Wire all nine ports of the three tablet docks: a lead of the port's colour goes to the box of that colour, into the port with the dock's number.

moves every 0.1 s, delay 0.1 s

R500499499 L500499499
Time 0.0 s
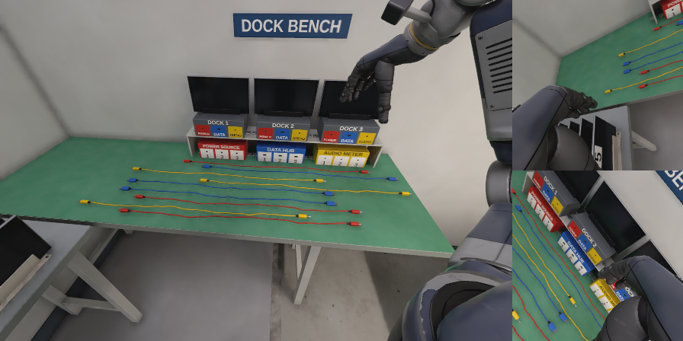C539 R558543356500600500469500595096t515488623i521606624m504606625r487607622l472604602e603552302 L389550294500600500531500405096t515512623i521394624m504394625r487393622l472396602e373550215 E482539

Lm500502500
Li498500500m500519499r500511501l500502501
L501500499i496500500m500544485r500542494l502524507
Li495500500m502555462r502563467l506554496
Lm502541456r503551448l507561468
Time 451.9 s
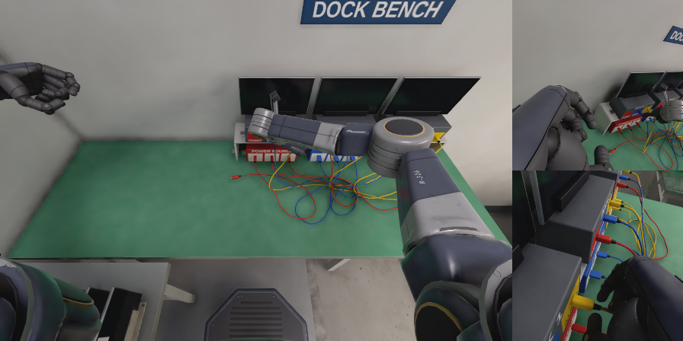C554 R534637377500589545600503494007t518531607i518562608m506543574r490540566l479539559e567571313 L405566341582556484481500402012t518472607i517434608m506457574r490460566l479461559e383583266 E500554

R502499497500496498500
hold
R501499499500499499500
hold
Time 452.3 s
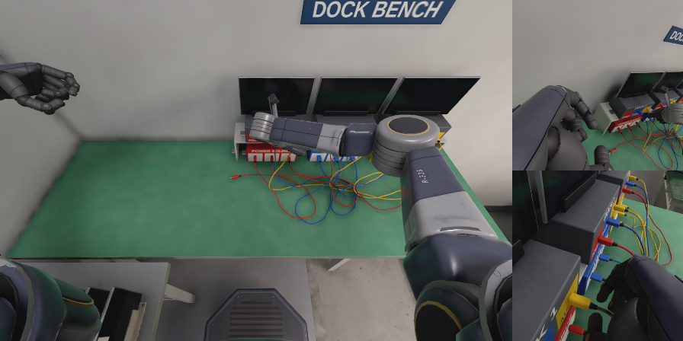C554 R534637376500589545600500500005t517532607i518562608m506543574r490540566l478539560e569570313 L405566341582556484481500402012t518472607i517434608m506457574r490460566l479461559e383583266 E500554

hold
Rt500503500i500496500
R501499500t500504500i500495500
Ri500495500
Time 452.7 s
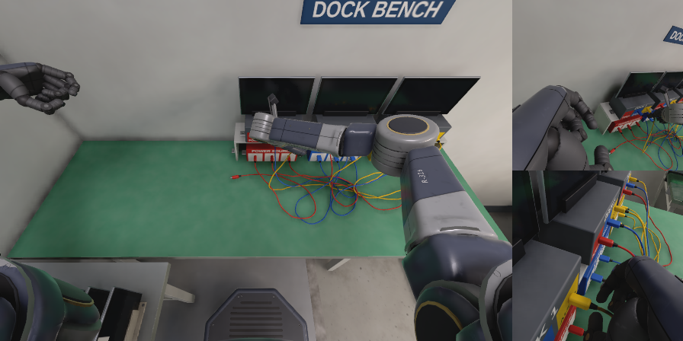C554 R534637376500589545600499500004t517533607i518561608m506543574r490540566l478539560e569570313 L405566341582556484481500402012t518472607i517434608m506457574r490460566l479461559e383583266 E500554

Ri501495500
Rt501502500i501495500
R501500500500501501500i501495500
R501500500500502502500t500498499i500499499
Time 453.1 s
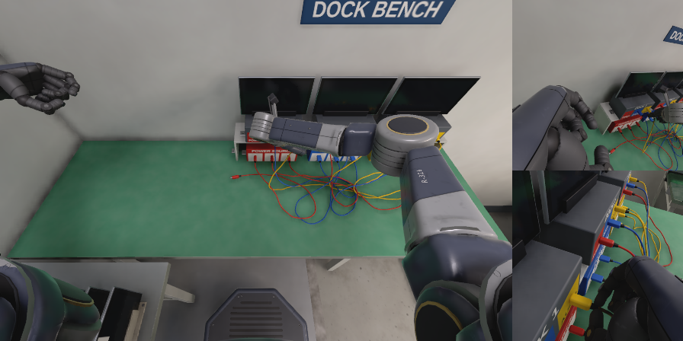C554 R534637377500589545600500500000t518537607i519555609m506543574r490540566l478539560e569570313 L405566341582556484481500402012t518472607i517434608m506457574r490460566l479461559e383583266 E500554

R500500501500503502500t501505496i501493496m500500499r500500499l500500499
R500500502500503501500t501512493i502488492m500500497r500500497l501500497
R500499502500503501500t502516491i503485490
R500499503500503502500m500500497r500500497l501501497
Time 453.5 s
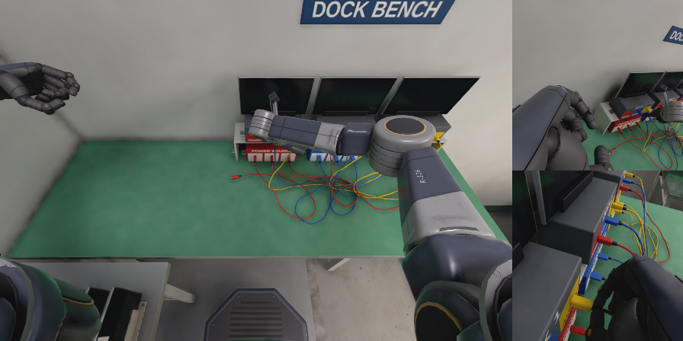C554 R534637377500589545600502496000t517537605i519553607m506543572r490540564l479539558e567571313 L405566341582556484481500402012t518472607i517434608m506457574r490460566l479461559e383583266 E500554

Rm500500497r500500497l501501497
R501498504501502501500m500500497r500500497
Rm500500497r500500497l500500498
Rm500500497r500500497l500500498
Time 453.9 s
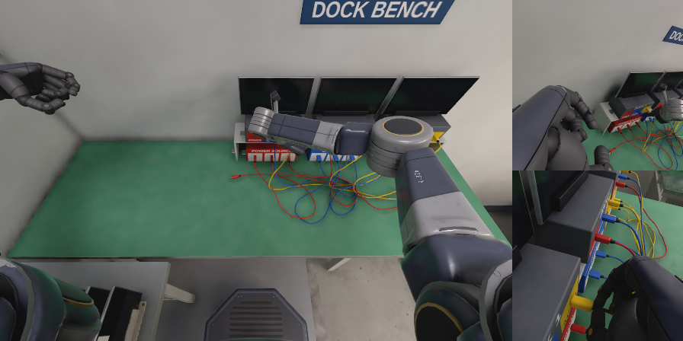C554 R534637378500589545600504492000t517538605i519553607m507543569r490540561l479540554e567571314 L405565341582556484481500402012t518472607i517434608m506457574r490460566l479461559e383583267 E500554

R501499504
Rm500500497r500501498l500501498
hold
R501498504500500500500t503513492i503486491m500500498
R501498499t502509495i502491494m500500501r500500501l500500501
R501498494t502500499i500501499m500500503r500498503l501498503
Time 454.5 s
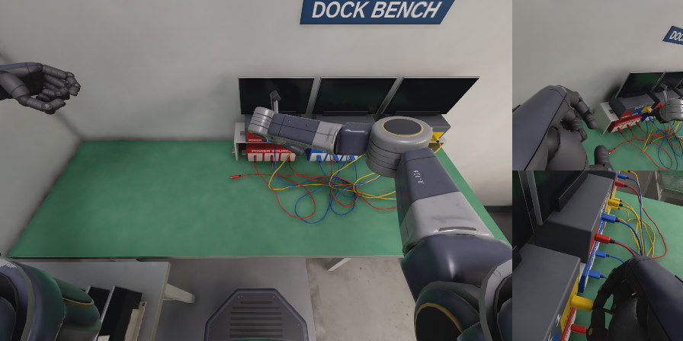C554 R534637378500589545600504492000t517538605i519553607m507543564r490541557l479541552e566571314 L405565341581556484481500402012t518472607i517434608m506457574r490460566l479461559e383583267 E500554

R501495487t501494501i499509500m500500508r500500505l500499505
R501491481t501492502i499510500r500500505l500499504
R501485476500496500500t500493501i499509501e515491498
R502482474500492500500t500497500i500503500m500500502r500500502l500500502e520487497
